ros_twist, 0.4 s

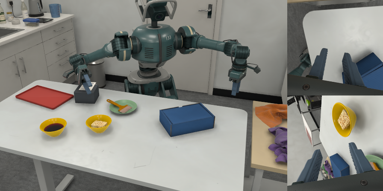R 353 -453 164, 85 23 -47, -45 -13 -88, 52. L 585 262 152, 0 -1 -100, 62 -78 1, 30. Base. Camera 1720 -515 811, -86 22 -46, 26 97 -2

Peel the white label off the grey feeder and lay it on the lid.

right_twist: {linear: {x: 0.000, y: 0.000, z: 0.000}, angular: {x: 0.00, y: 0.00, z: 0.00}}
right_gripper: {position: 0.052}
left_twist: {linear: {x: 0.001, y: 0.000, z: 0.001}, angular: {x: 0.00, y: 0.00, z: 0.00}}
left_gripper: {position: 0.030}
cmd_vel: {linear: {x: -0.002, y: 0.010}, angular: {z: -0.042}}
